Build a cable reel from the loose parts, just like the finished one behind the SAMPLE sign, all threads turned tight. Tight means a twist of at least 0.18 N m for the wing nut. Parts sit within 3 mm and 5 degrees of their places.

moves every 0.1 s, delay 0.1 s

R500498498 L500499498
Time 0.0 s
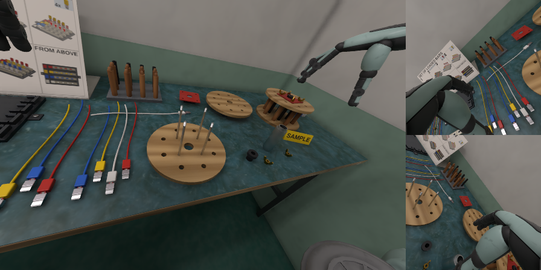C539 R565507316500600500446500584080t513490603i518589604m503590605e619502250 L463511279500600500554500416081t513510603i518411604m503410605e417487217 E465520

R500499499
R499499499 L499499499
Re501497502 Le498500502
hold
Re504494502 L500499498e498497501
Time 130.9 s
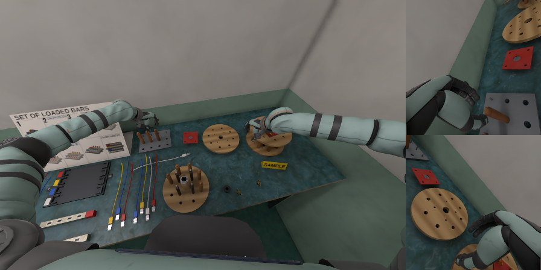C550 R557619355500600500471500596042t513512605i520566605m506567606e617550287 L434628378500600500452500412026t513480604i520441605m505441605e391567293 E503549

hold
hold
L501498498
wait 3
L501506500
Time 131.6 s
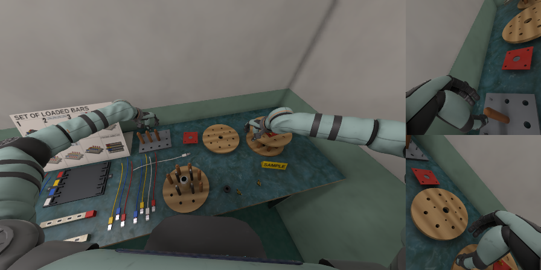C550 R557619355500600500471500596042t513512605i520566605m506567606e617550287 L434628377500600500452500412026t513480604i520441605m505441605e391567293 E503549

L501514500501500500500
L501518499
L500520499
L501519499
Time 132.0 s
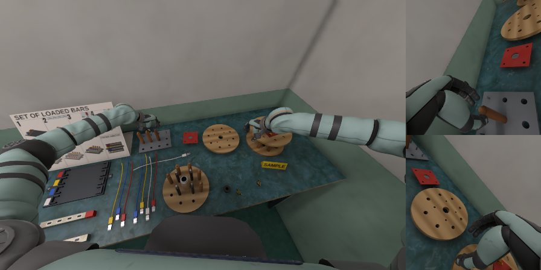C550 R557619355500600500471500596042t513512605i520566605m506567606e617550287 L434634378500600500452500412026t513480604i520441605m505441605e393570293 E503549

L500515498
L500508498
hold
hold
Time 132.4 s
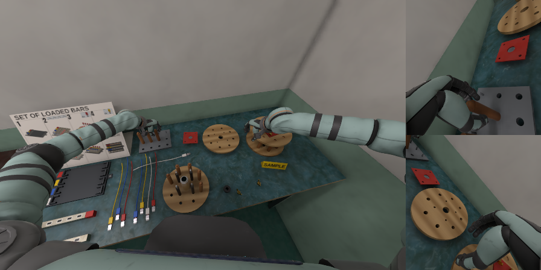C550 R557619355500600500471500596042t513512605i520566605m506567606e617550287 L434641378500600500452500412026t513480604i520441605m505441605e395574293 E503549

hold
Lt500495500i500504500m500504500
hold
Lm500504500
Lt500496500i500504500m500504500
Lt500497500m500504500
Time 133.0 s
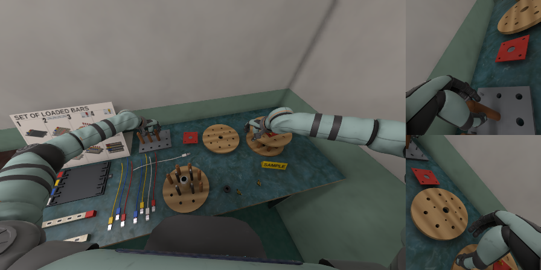C550 R557619355500600500471500596042t513512605i520566605m506567606e617550287 L434641378500600500452500412019t513476604i520445605m505445605e395574293 E503549

Lt500497500i500504500m500504500
Lt500496500i500504500m500505500
Lt500501500i500504500m500499500
Li500504500
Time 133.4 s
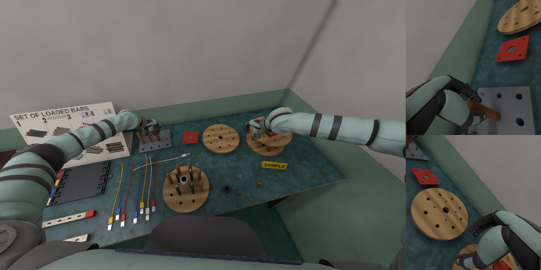C550 R557619355500600500471500596042t513512605i520566605m506567606e617550287 L434641378500600501452500412013t513474605i520449605m505449606e395574293 E503549

Lt500495499i499500500m500502499
Lt501490497i499501499m500505498
Lt500492498i499500499m500504499
L500494499i500502499
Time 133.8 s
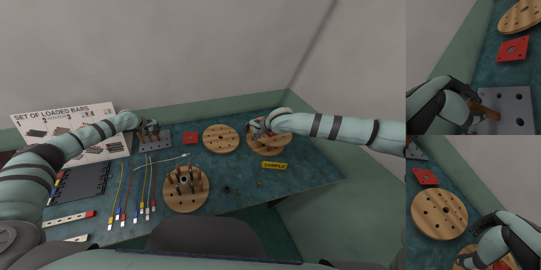C550 R557619355500600500471500596042t513512605i520566605m506567606e617550287 L434641378500600500452500412012t513473604i520449605m505448605e395574293 E503549

L500486499
L501471499m500505498
L501455499t500494498i499503499
L502446494500503500500
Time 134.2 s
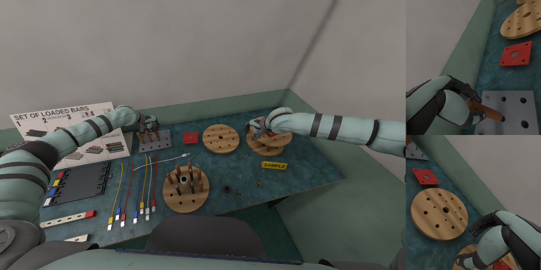C550 R557619355500600500471500596042t513512605i520566605m506567606e617550286 L434632378500600501452500412012t513473604i520449605m505448605e393571293 E503549

L505444486500509500500t500492498
L509456476499516500500t501491498m500505498
L513474465499524500500
L516488457499530499500i500503499
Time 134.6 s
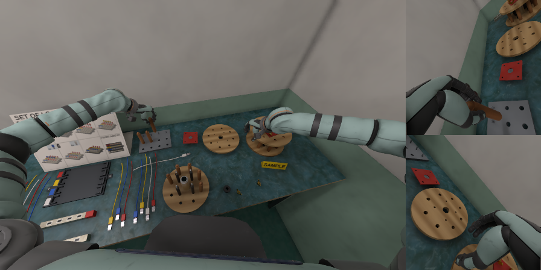C550 R557619355500600500471500596042t513512605i520566605m506567606e617550287 L437612371499600501438500422011t513473604i520450605m505448605e386560290 E503549

L518496453499533499500
L518499451499534500500
L519500451499534500500
L519500451499534499500
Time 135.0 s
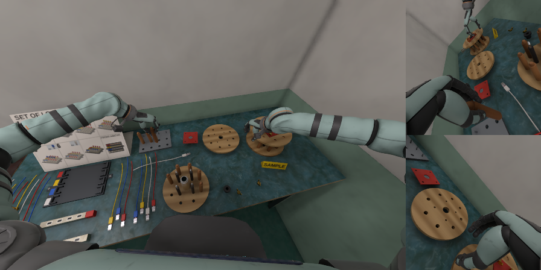C550 R557619355500600500471500596042t513512605i520566605m506567606e617550287 L444611350499600501408500461011t514473604i520450605m506448605e381559284 E503549

L519499451499535499500
L519499451499535500500
L519499451499534500500
L519499451499534500500
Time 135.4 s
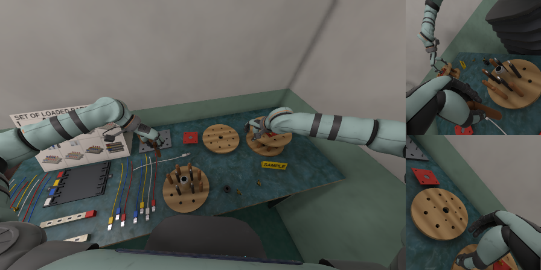C550 R557619355500600500471500596042t513512605i520566605m506567606e617550287 L453611330499600501401499511011t514473604i520450605m506448605e380560282 E503549

L519500451499534500500
L518501452499534500500
L518503452499533500500
L516513459499529500500
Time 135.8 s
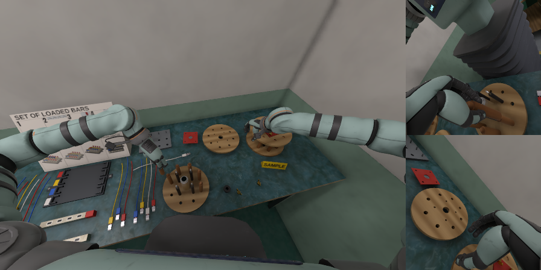C550 R557619355500600500471500596042t513512605i520566605m506567606e617550287 L460611309500600501418499558011t514473604i520450605m506448605e382562284 E503549

L512529469499522500500
L508541481499513499500
L503546492
L500540497500501500500
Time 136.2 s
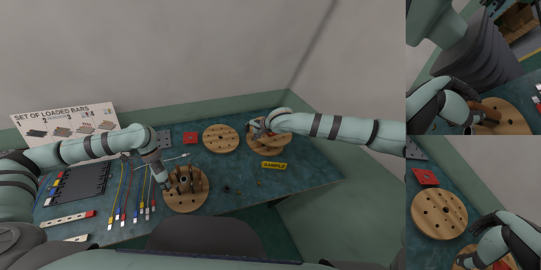C550 R557619355500600500471500596042t513512605i520566605m506567606e616550287 L465625298500600500437500578011t514473604i520450605m506448605e387572287 E503549

L499527498
L500514499
hold
L501499499
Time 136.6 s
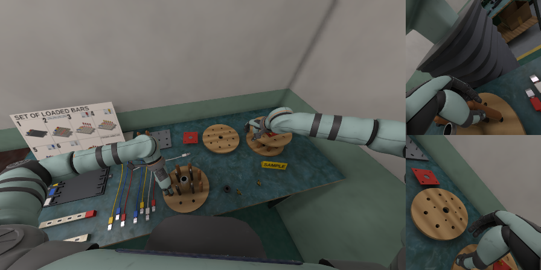C550 R557619355500600500471500596042t513512605i520566605m506567606e617550287 L465636298500600500437500578011t514473604i520450605m506448605e390580285 E503549

hold
hold
L500500500501500499500
L500502501501500498500
L500502500501500498500
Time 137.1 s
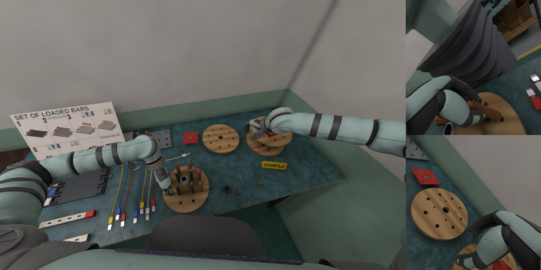C550 R557619355500600500471500596042t513512605i520566605m506567606e617550287 L465636298501600501437500578011t514473604i520450605m506448605e390580284 E503549

L500502499
L500503499
L500505499
L500506499
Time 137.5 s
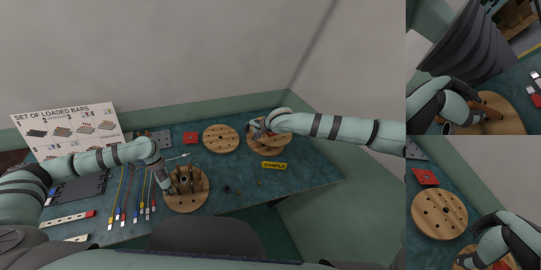C550 R557619355500600500471500596042t513512605i520566605m506567606e617550287 L465638298502600502437500578011t514473604i520450605m506448605e390581283 E503549

L500506499
L500503499t499492497m499506497
hold
hold
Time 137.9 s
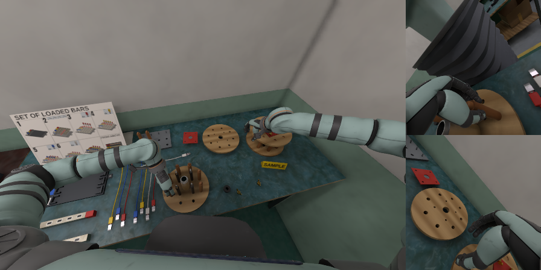C550 R557619355500600500471500596042t513512605i520566605m506567606e617550287 L465641298502600501437500578011t513473604i520450605m505448605e390583283 E503549

hold
Lt500493499i499502500m500504499
L500500499t500498500i500501500m500501500
Lt500501500i500499500m500499500
Lt500501500i500498500m500499500
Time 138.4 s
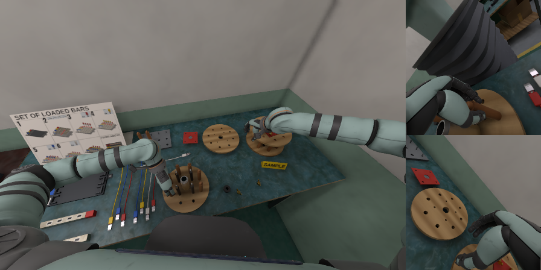C550 R557619355500600500471500596042t513512605i520566605m506567606e617550287 L465641298502600502437500578012t513474605i520450605m505448605e390583283 E503549

Lt500502500i500497500m500498500
Lt500502500i500497500m500497500
Lt500506500i500495500m500494500
Lt500505500i500495500
Li500495500
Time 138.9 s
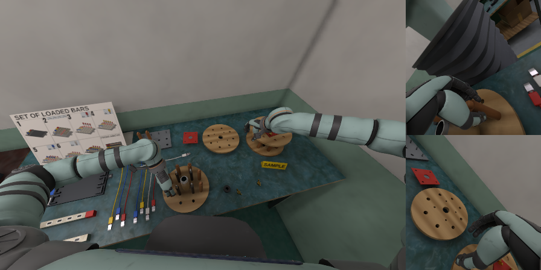C550 R557619355500600500471500596042t513512605i520566605m506567606e617550287 L465641298502600501437500578018t513477604i520446605m505445605e390583283 E503549

hold
hold
hold
L500498500m501500500
L500497499
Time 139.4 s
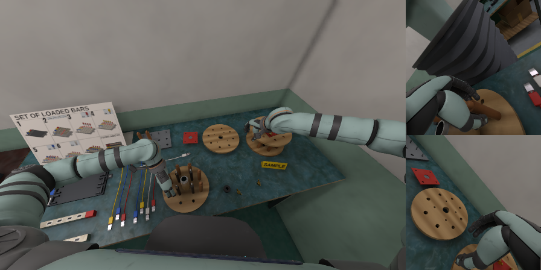C550 R557619355500600500471500596042t513512605i520566605m506567606e617550287 L465641298502600501437500578026t513480604i520441605m505441605e390583283 E503549

L500495499
L500490499
L500481499
L499465499
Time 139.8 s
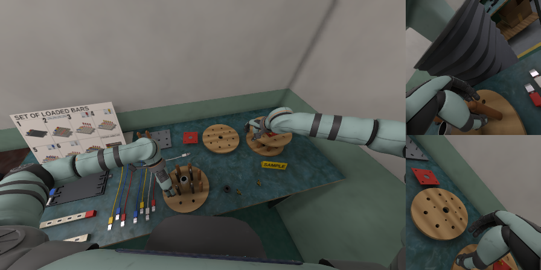C550 R557619355500600500471500596042t513512605i520566605m506567606e617550287 L465639298502600502437500578026t513480604i520441605m506441605e390582283 E503549

L499453501500499500500
L495452509500493500500
L489458518499486500500
L483474529499478500500
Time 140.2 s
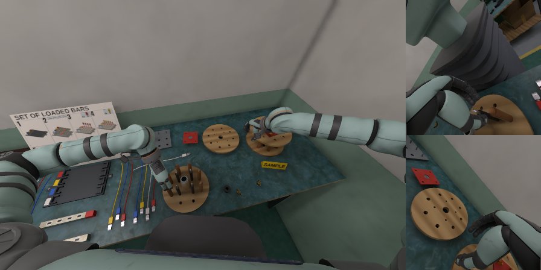C550 R557619355500600500471500596042t513512605i520566605m506567606e617550287 L464622300502600502434500575026t513480604i520441605m506441605e386571286 E503549

L479490538499471500500
L476498542500468500500
L475501543500468500500
L476502543500468500500
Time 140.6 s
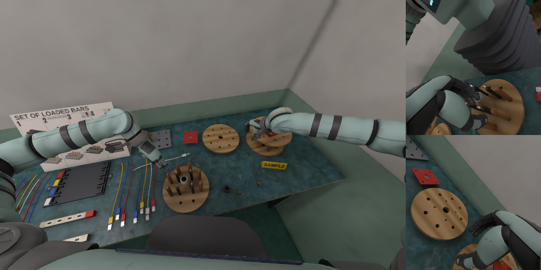C550 R557619355500600500471500596042t513512605i520566605m506567606e617550287 L456615316501600501410500543026t513480604i520441605m506441605e380563281 E503549

L476502543500467501500
L476502543500467500500
L476502543501467500500
L476502543501467501500
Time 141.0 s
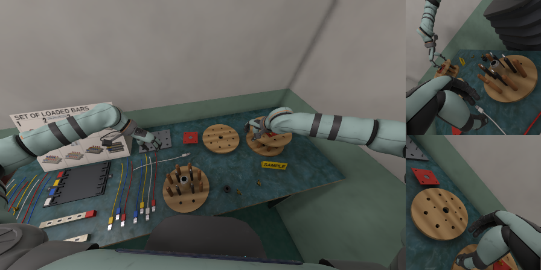C550 R557619355500600500471500596042t513512605i520566605m506567606e617550287 L445617335501600500400501496026t513480604i520441605m506441605e379562279 E503549

L475502544500467501500
L475503544500467500500
L476503543501467500500
L477502543501467501500
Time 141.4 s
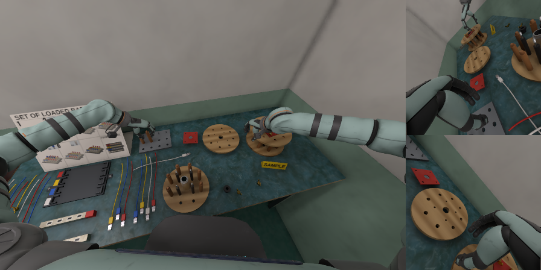C550 R557619355500600500471500596042t513512605i520566605m506567606e617550287 L434618355500600499414500449026t513480604i520441605m506441605e380562281 E503549

L477504541501469501500
L482511533501475500500
L487517523501482500500
L494518511501491501500
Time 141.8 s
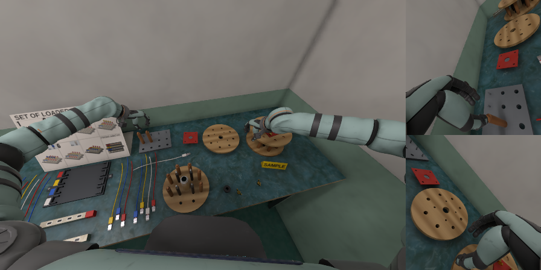C550 R557619355500600500471500596042t513512605i520566605m506567606e617550287 L425620370500600499441500419026t513480604i520441605m506441605e384563287 E503549

L499517502501497501500
L500510499
hold
hold
